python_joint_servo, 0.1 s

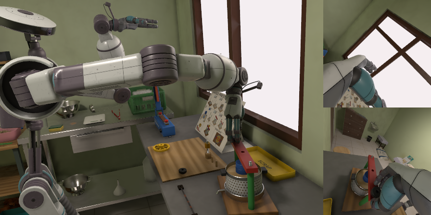R joints 108 39 -116 66 96 -109 166, 735 -431 214, 1 0 -100, -79 -62 -1, 43, tips 21 26 153, 34 90 155, 9 90 154. L joints 74 16 -16 134 17 -110 112, 610 95 720, 71 -68 -17, -69 -72 3, 119, tips 21 14 152, 30 -130 154, 6 -130 154. Torso joints 556. Base. Camera 109 -1245 631, 35 90 -26, 92 -38 -11
right.servo_j([1.885, 0.675, -2.021, 1.156, 1.667, -1.910, 2.897])
right.gripper.move(0.043)
right.move_thumb(0.021, 0.026, 0.153)
right.move_index(0.034, 0.090, 0.155)
right.move_middle(0.009, 0.090, 0.154)
left.servo_j([1.293, 0.287, -0.287, 2.338, 0.302, -1.913, 1.948])
left.gripper.move(0.119)
left.move_thumb(0.021, 0.014, 0.152)
left.move_index(0.030, -0.130, 0.154)
left.move_middle(0.006, -0.130, 0.154)
torso.move(0.556)
base.move(0.000, 0.000, 0.000)

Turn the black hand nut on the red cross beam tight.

right.servo_j([1.890, 0.678, -2.022, 1.168, 1.657, -1.909, 2.882])
